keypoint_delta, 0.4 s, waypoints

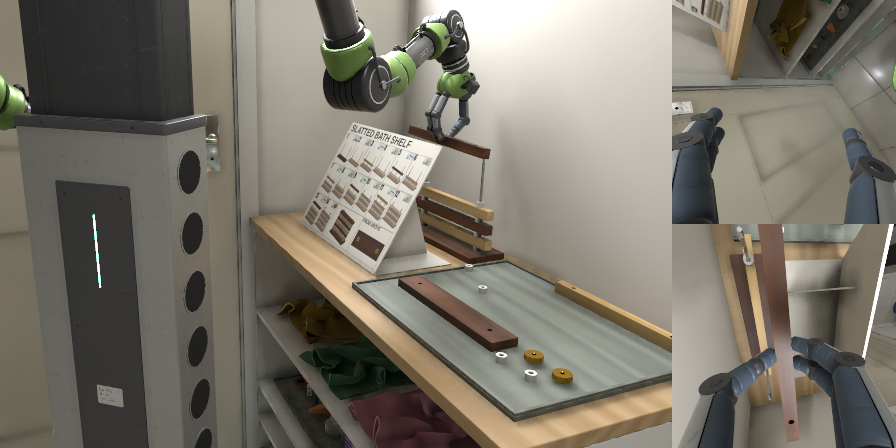R 256 209 1485, -19 98 -9, -88 -21 -42, 12, tips 0 -15 144, 12 14 146, -12 14 146. L -411 409 1340, 34 64 69, -29 77 -58, 126, tips 0 75 145, 12 -74 147, -12 -74 147. Base. Camera 475, 0 28 96, 100 -2 0

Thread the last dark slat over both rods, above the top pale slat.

R509507509513499496534508507t500516493i500485494m500486495 L500500500500500500500500500t500500500i500500500m500500500 B500500500
